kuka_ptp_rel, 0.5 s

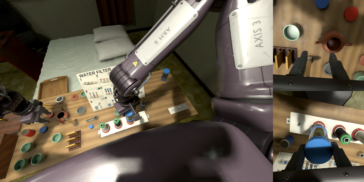R joints 129 10 -126 130 -46 13 -172, 311 -40 992, 0 0 -100, -26 97 0, 52. L joints 107 70 -125 96 -71 4 24, 446 421 931, 0 0 -100, 100 0 0, 44. Torso joints 786. Base. Camera 121 -20 1483, 51 -17 -84, -31 -95 0

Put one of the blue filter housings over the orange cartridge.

R: PTP_REL {A1 -5.29, A2 -7.17, A3 -8.04, A4 -3.55, A5 7.18, A6 -7.22, A7 0.00}
R: GRIP(48.5)
L: PTP_REL {A1 0.10, A2 0.14, A3 0.03, A4 0.31, A5 -0.09, A6 -0.16, A7 0.16}
